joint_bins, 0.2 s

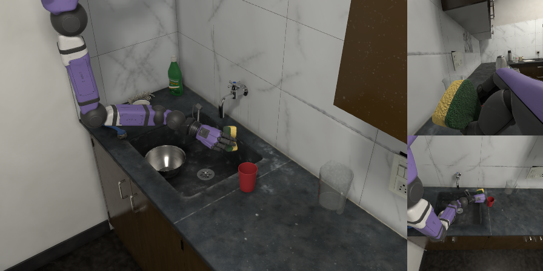R joints 15 -4 87 45 -9 54, 425 -310 1020, 73 -37 -57, -18 -91 36, 23, tips 14 15 124, 25 52 120, 8 54 125, -8 30 68, -17 31 61. Torso joints 487. Base. Camera -428 -1358 2039, 46 67 -59, 81 -58 -3

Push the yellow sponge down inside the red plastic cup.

135 141 117 137 122 147 21 128 130 128 128 128 128 128 127 128 128 128 128 128 128 128 128 128 128 128
